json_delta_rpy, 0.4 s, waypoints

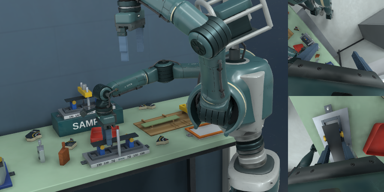R 541 24 977, 0 0 -100, 71 -71 0, 39. L 276 311 1421, 0 0 -100, 0 100 0, 110. Base. Camera -195 1411 1688, 36 -88 -32, -93 -36 -6

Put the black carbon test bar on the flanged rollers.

{"right": {"position": {"x": 0.3, "y": -0.7, "z": 0.7}, "rotation": {"roll": 0.4, "pitch": 0.0, "yaw": -0.1}, "grip": 0.49}, "left": {"position": {"x": -0.1, "y": 0.2, "z": 0.6}}, "base": {"forward": -0.3, "left": 0.0, "turn_left": 0.0}}
